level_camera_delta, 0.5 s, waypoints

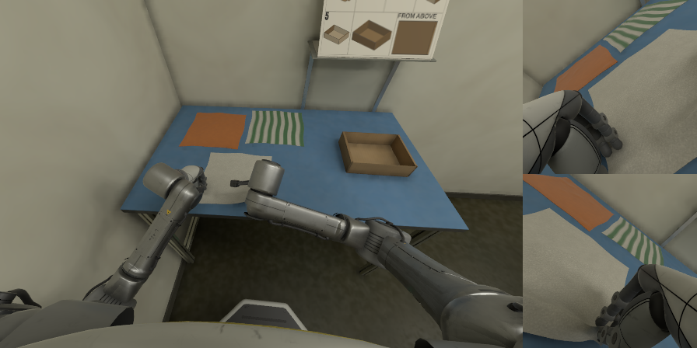R 6 574 409, 0 100 -1, 8 0 100, 0, tips 17 40 133, 26 54 136, 4 53 135, -11 51 131. L -229 599 426, 0 100 4, -8 4 -100, 34, tips 12 -10 134, 26 -60 136, 7 -60 136, -11 -58 131. Base. Head 5 50. Camera 1415, 0 77 64, 100 0 0

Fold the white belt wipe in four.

R500500500t504534483i492476489m501490494r500501500 L501503506500500500475t502478498i497513496m499508498r500507500 B500500500
